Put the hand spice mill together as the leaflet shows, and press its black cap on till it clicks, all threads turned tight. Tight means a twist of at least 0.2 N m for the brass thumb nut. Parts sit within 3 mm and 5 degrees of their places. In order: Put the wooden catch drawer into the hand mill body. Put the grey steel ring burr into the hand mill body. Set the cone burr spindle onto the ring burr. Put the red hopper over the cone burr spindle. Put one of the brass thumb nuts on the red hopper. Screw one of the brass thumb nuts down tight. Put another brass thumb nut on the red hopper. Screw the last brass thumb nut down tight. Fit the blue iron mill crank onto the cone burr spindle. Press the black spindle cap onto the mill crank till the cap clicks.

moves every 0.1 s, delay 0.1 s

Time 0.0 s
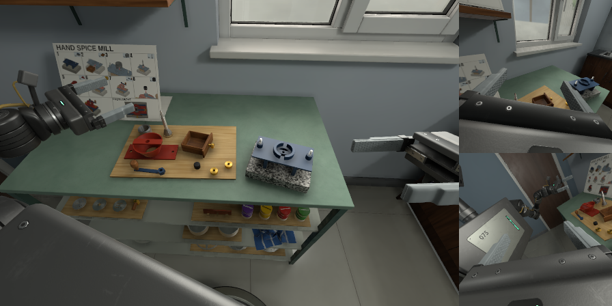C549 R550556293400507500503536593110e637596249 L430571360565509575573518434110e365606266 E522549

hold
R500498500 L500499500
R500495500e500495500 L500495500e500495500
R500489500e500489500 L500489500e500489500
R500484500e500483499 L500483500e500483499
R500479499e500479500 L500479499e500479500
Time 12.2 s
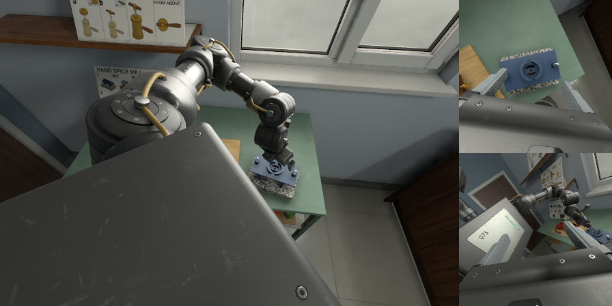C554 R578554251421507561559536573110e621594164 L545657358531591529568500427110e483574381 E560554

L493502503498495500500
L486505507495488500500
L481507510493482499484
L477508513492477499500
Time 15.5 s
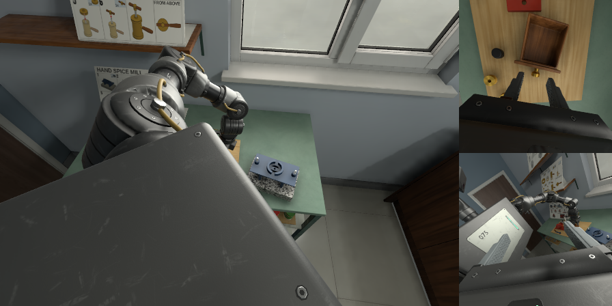C554 R578554251421507561559536573110e621594164 L488690387477597508532500595046e460581379 E560554

L501508501500501500500
L499515501
L497520502
L495522502
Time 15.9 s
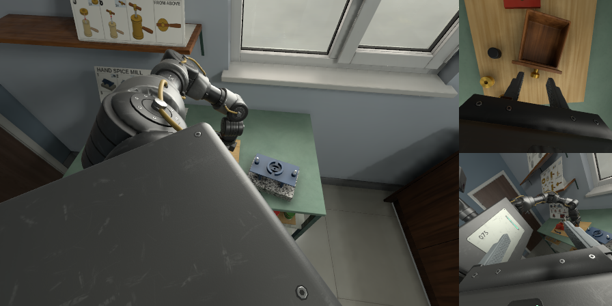C554 R578554251421507561559536573110e621594164 L488694387477597508533500594046e461582378 E560554

L494520502
L494514502
L497508501
hold
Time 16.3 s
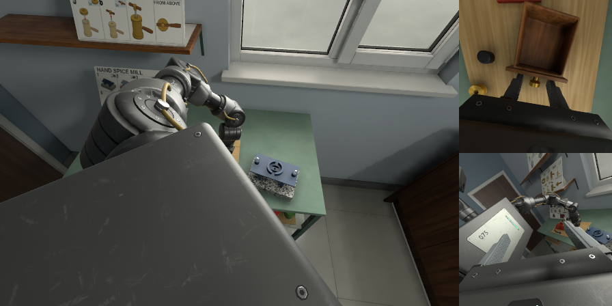C554 R578554251421507561559536573110e621594164 L486701388477597508533500594046e463587376 E560554

hold
L500500500
L499500500500500500462
hold
hold
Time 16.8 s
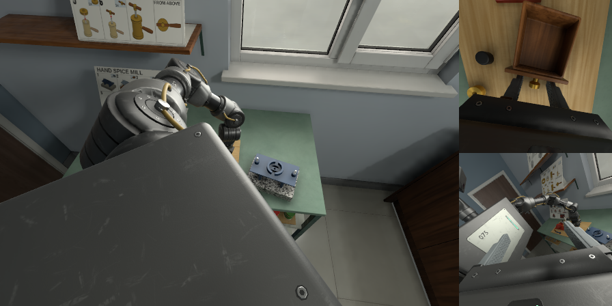C554 R578554251421507561559536573110e621594164 L486701388477597508533500594046e463587376 E560554

hold
hold
hold
hold
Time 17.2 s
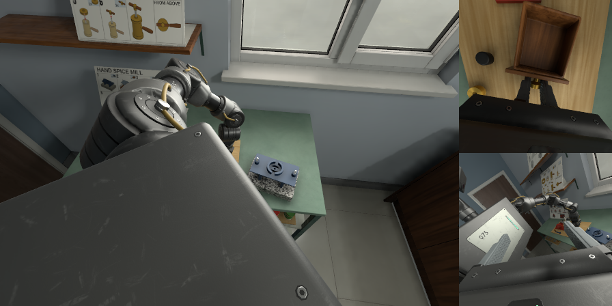C554 R578554251421507561559536573110e621594164 L486701388477597508533500594018e463587376 E560554

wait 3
L500495500
L501490499500501500500
L504480494500504500500e497485506
L508473487500508500500e496484506
L516468478500515500500e498484506
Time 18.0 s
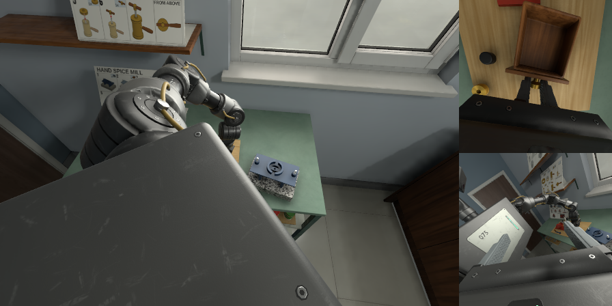C554 R578554251421507561559536573110e621594164 L487698387477597508535500594018e462585377 E560554

L521469469500522500500
L525470464500527501500
L526472463500528501500
L527474463499529501500
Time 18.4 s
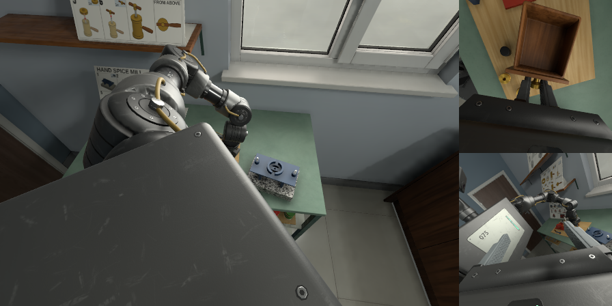C554 R578554251421507560559536573110e621594164 L494686376481597514558499581018e462579379 E560554

L527475462500530500500e528497502
L527476462500530500500e539492502
L527478462500529500500e549486502
L527479462500529501500e558484499
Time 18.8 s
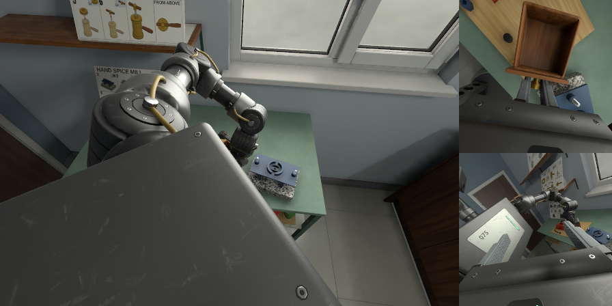C554 R578554251421507560559536573110e621594164 L505676362488597521585499552018e472578380 E560554

L527480462500529501500e563481496
L527483462500529501500e566484489
L526489462500529500500e565487483
L525499462500529500500e556501479
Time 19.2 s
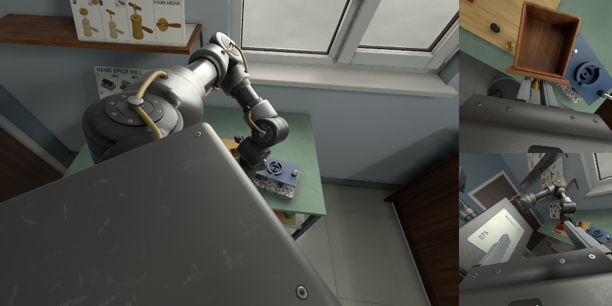C554 R578554251421507561559536573110e621594164 L515668347497597524599500515018e495572379 E560554

L525506463500528500500e544514477
L524511465500525500500
L522513468500521500500
L517517474500515500500
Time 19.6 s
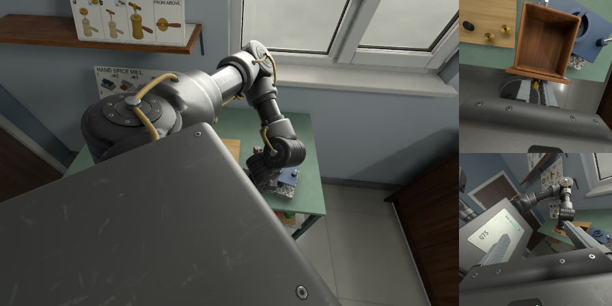C554 R578554251421507561559536573110e621594164 L525669333505597524597500477018e514575370 E560554

L513521480500510500500
L508526488
L503529494
L500527499
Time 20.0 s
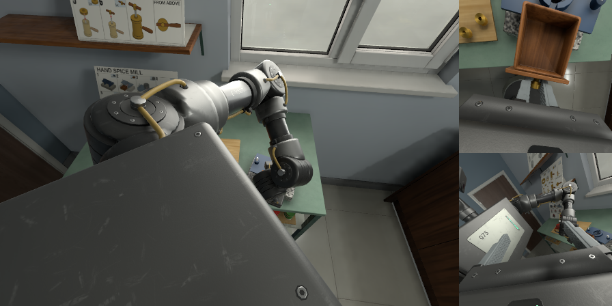C554 R578554251421507561559536573110e621594164 L531677325508597523593501462018e520583364 E560554

L499523500
L500515500
L500509500
hold
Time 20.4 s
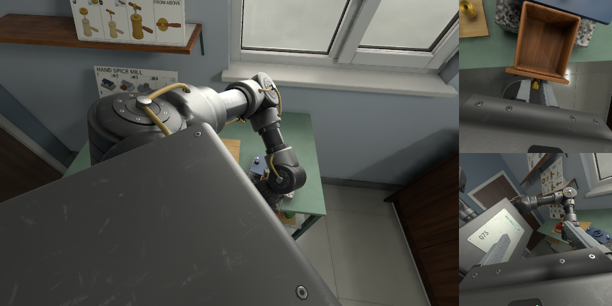C554 R578554251421507561559536573110e621594164 L531687324509597522593500462018e517589362 E560554

L500501500500501500500
hold
hold
hold
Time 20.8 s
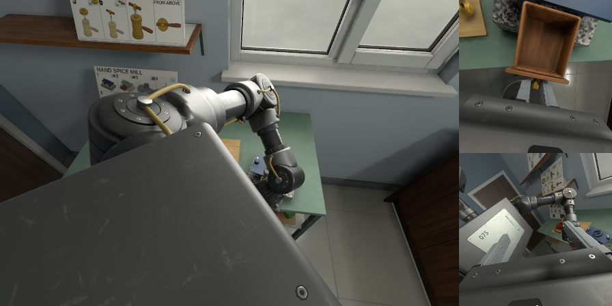C554 R578554251421507561559536573110e621594164 L531688324509597522592500462018e516590363 E560554

L501501500500498500500
L502504500500497500500
L504508501500495500500
L505511501501494499500
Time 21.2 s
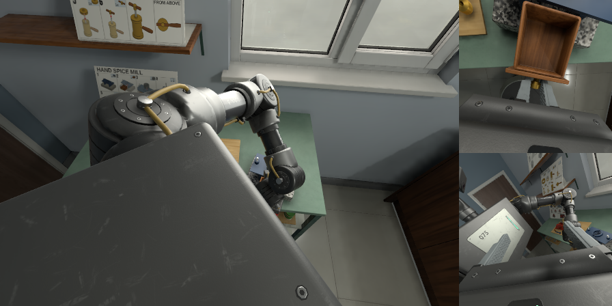C554 R578554251421507561559536573110e621594164 L532689324508597522593500464018e516590363 E560554

L504510501501494499500
L503507501500495500500
L502503501
L501501500
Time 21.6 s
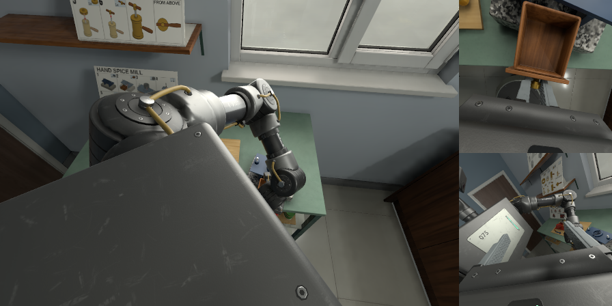C554 R578554251421507561559536573110e621594164 L533692325507597523596500471018e517593361 E560554

hold
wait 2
L501499502
L501500503501500499500
L502500505e501496501
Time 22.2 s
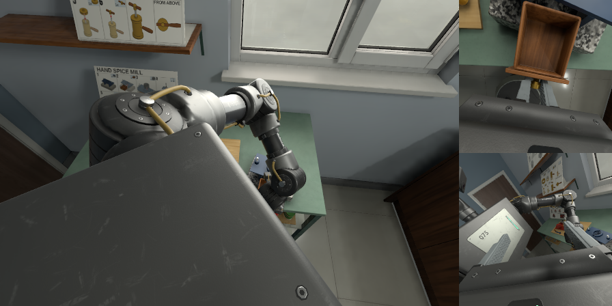C554 R578554251421507561559536573110e621594164 L534692325507597523596500472018e516593361 E560554

L502500504
L504499503
L504500500
L503499500500502500500
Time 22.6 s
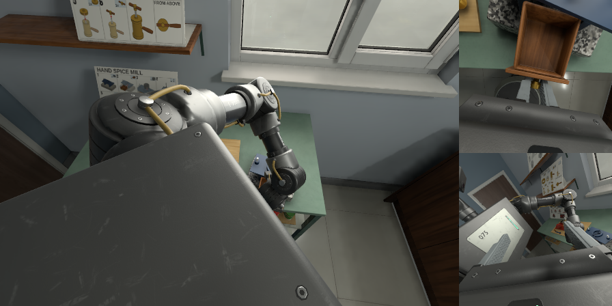C554 R578555251421507561559536573110e621594164 L535693327507597524596500472018e517592361 E560554

L500499502500504500500
L498499504500505500500
L497500506500505500500
L497500506500505500500
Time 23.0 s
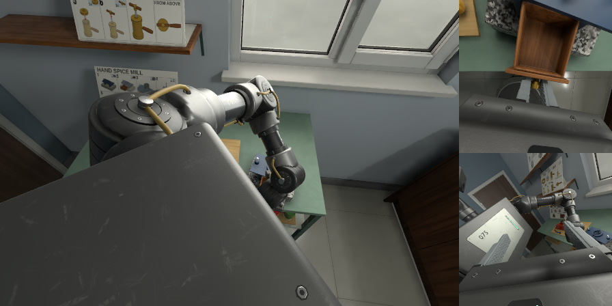C554 R578555251421507561559536573110e621594164 L535693328508597523595500467018e516591362 E560554

L498500505500504500500
hold
hold
hold
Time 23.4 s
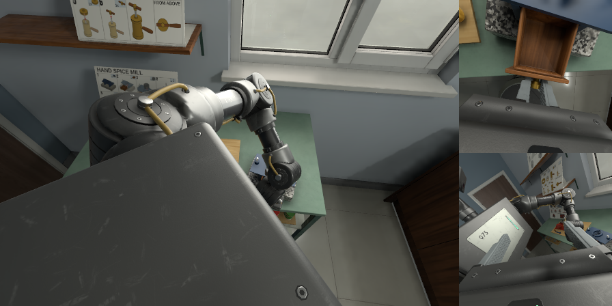C554 R578555251421507561559536573110e621594164 L534693329509597523593500463018e514590364 E560554

L501499503
L502500507
L504500513500501500500
L506500518
L507500521
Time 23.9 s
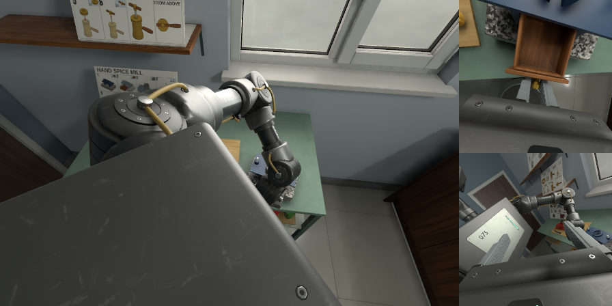C554 R578555251421507561559536573110e621594164 L535693332509597523593500463018e512589365 E560554

L507500521
L507500520500501499500
L507500520
L507500519
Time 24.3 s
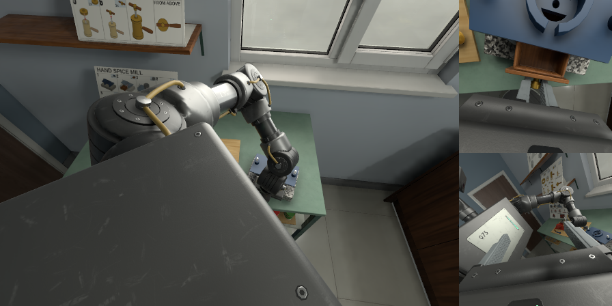C554 R578555251421507561559536573110e621594164 L538693340509597523592500462018e509586369 E560554

L507500517
L505500513
L504500510
L502500506
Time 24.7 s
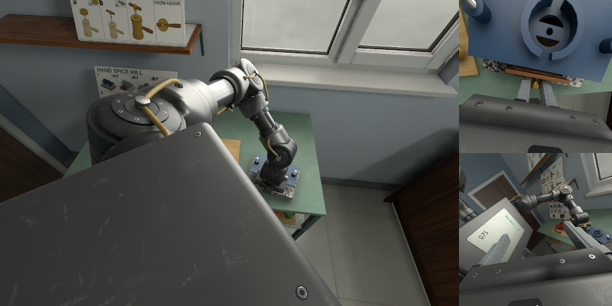C554 R578555251421507561559536573110e621594164 L540693346510597523592499462018e506584371 E560554

L501500504
hold
hold
hold
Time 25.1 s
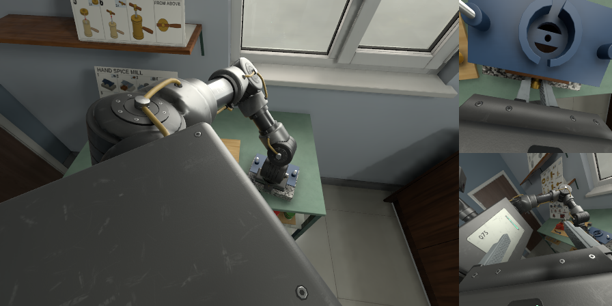C554 R578555251421507561559536573110e621594164 L541693348510597522592499461018e506584371 E560554

L500500501500500500500
hold
hold
hold
L500500500
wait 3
L500500500500500500514
hold
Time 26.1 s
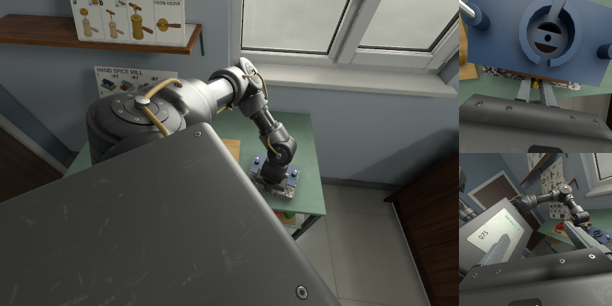C554 R578555251421507561559536573110e621594164 L541693348510597522592499461018e506584371 E560554

hold
hold
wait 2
L499497499
L498492498501499500500
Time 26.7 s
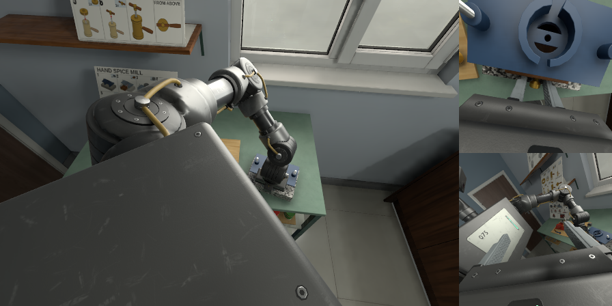C554 R578555251421507561559536573110e621594164 L541693348510597522592499461032e506584371 E560554

L497483494
L496475491
L493467492
L488464496500499499500
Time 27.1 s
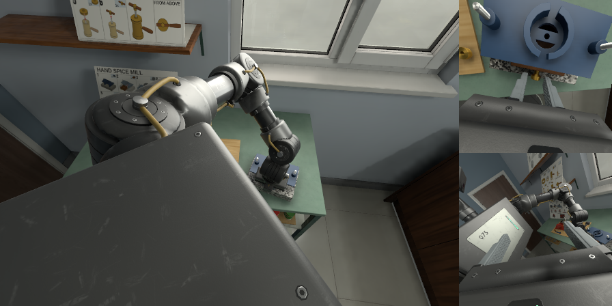C554 R578555251421507561559536573110e621594164 L539686345510597523592499462032e506581372 E560554

L475469502501497498500
L460477506501494496505
L447486508502492494500e456492516
L439491510503491494515e444497515
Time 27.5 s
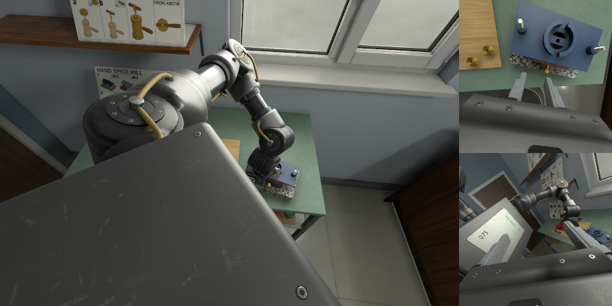C554 R578555251421507561559536573110e620594164 L528675346513596525594496467037e499575377 E560554

L437493512504490495500e440498511
L437493513505489497513
L438493515504488499500
L438494517503488502504
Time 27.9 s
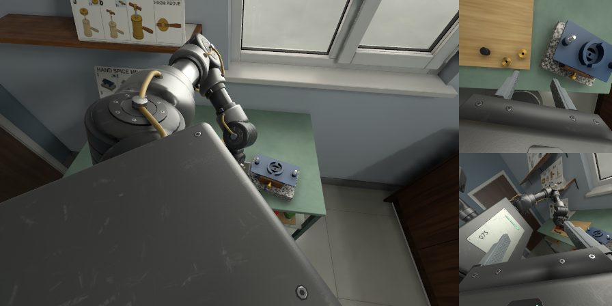C554 R578554251421507561559536573110e621594164 L505672350515594532598492479064e477574381 E560554

L437496521503487504500
L435497524502487505500
L435497528501486505500
L437497531500486505500
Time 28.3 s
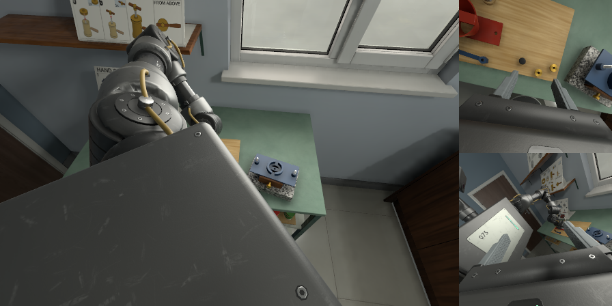C554 R578555251421507561559536573110e621594164 L480670358504593537600497497068e450568380 E560554

L439498534500487504500
L442500538501487503500
L446501540501488501500
L450502541501488500500
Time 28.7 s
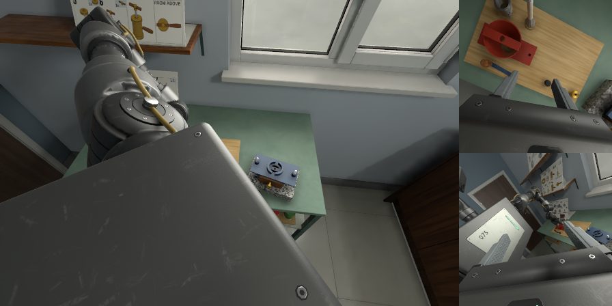C554 R578554251421507561559536573110e621594164 L456670372492593537599502515068e426557373 E560554

L452502543501489500500
L455503545502489500500
L457504546503489500500
L458507546503489500500
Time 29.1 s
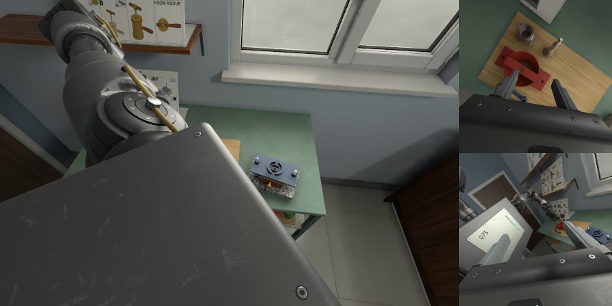C554 R578554251421507561559536573110e621594164 L437671389487592537595502530068e417550367 E560554

L461514545503491500500
L465522541503493500500
L474531532502496500500
L483536522501497500500
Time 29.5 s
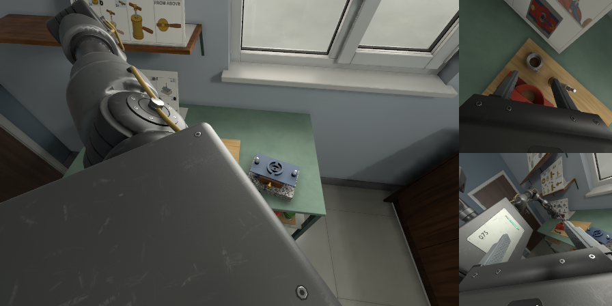C554 R578554251421507561559536573110e621594164 L422678406483591538591500541068e419552369 E560554

L493533514
L498524509
L500513506
L501505505
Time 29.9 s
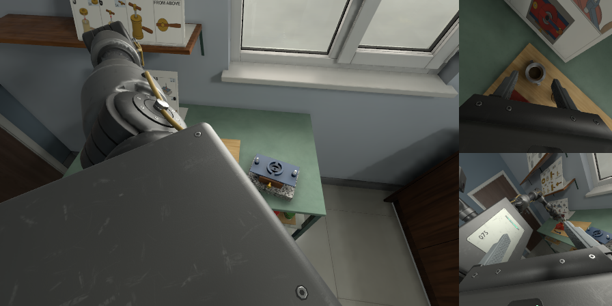C554 R578555251421507561559536573110e621594164 L419689411482591538591500542068e429562373 E560554

hold
hold
L500500500
hold
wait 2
